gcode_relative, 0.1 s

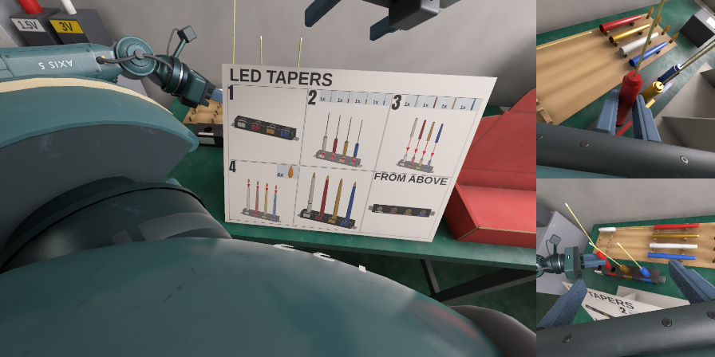R 422 241 321, 17 75 -64, 88 -41 -25, 110. L 353 466 125, 75 -25 -61, -20 -97 15, 19. Base. Head 46 52. Camera 82 54 430, 43 45 -78, 72 -70 0

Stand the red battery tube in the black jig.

T2 G91 G1 X-1.2 Y-2.0 Z0.2 A0.4 B-2.4 C-3.3 S0.4
